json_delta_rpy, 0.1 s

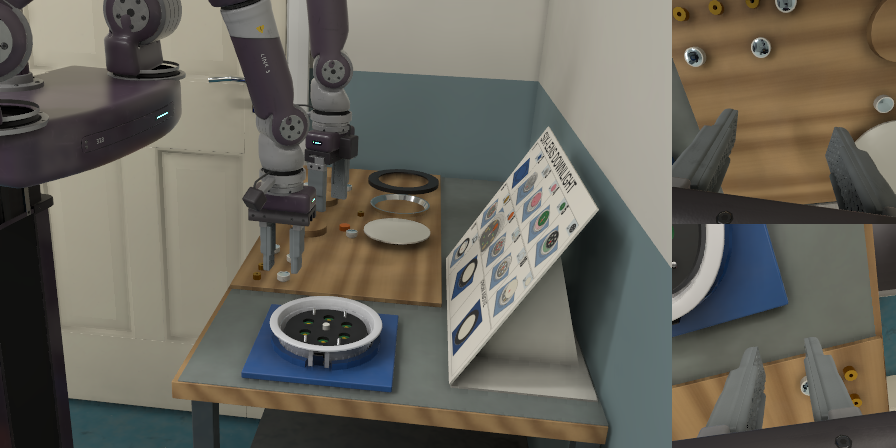R 355 64 72, 1 0 -100, -100 -6 -1, 34. L 378 234 128, 1 -2 -100, 18 98 -2, 72. Base. Camera 718 -951 553, -25 90 -36, 96 28 4

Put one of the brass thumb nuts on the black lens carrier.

{"right": {"position": {"x": -17.4, "y": 12.6, "z": -3.0}, "rotation": {"roll": 0.0, "pitch": 0.0, "yaw": -7.5}}, "left": {"position": {"x": -1.6, "y": 24.4, "z": 2.7}}}
